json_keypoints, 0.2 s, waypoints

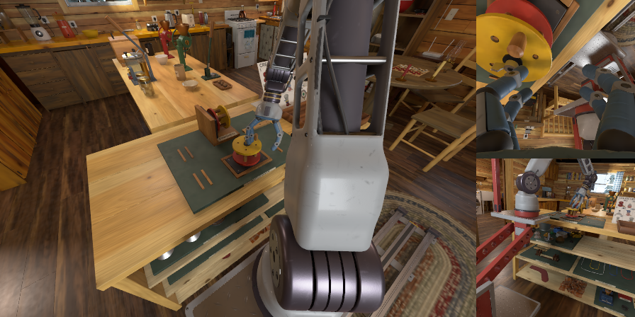R 648 -218 969, -25 37 -90, -82 -57 0, 74, tips 19 -45 147, 18 45 147, -18 45 147, -18 -45 147. Base. Head -34 44. Camera 279 144 1385, 59 -40 -70, -56 -83 0
{"arm": {"points": [678.2, -262.3, 1076.9, 686.9, -191.3, 969.5, 609.2, -244.9, 969.3], "thumb": [18.8, -45.4, 146.6], "index": [18.4, 45.0, 146.6], "middle": [-18.4, 44.8, 146.8], "ring": [-18.4, -45.0, 146.7]}, "base": [0.0, 0.0, 0.000], "head": [-0.598, 0.775]}

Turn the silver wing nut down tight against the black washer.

{"arm": {"points": [684.4, -236.0, 1076.8, 692.1, -165.4, 969.5, 615.7, -218.3, 969.4], "thumb": [18.6, -44.0, 146.6], "index": [18.4, 45.8, 146.5], "middle": [-18.4, 45.1, 146.8], "ring": [-18.4, -45.4, 146.7]}, "base": [-0.1, 0.7, 0.000], "head": [-0.580, 0.778]}
